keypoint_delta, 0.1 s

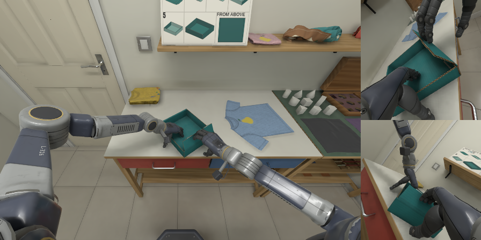R 94 565 381, -32 84 44, -51 -55 66, 72, tips 15 2 124, 21 88 126, 4 91 125, -12 93 122, -27 92 108. L -37 628 457, -1 100 0, -79 0 -62, 96, tips 15 12 123, 21 -106 124, 4 -106 126, -12 -106 122, -28 -104 102. Base. Head 0 46. Camera 1445, 0 72 70, 100 0 0

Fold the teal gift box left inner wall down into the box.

R492498511511505486503509497t500502500i500503499m500500500r500499500l499501500 L502512502492493491492505490t500500500i500500500m499497501r500501500l500500500 B500500500 E500499
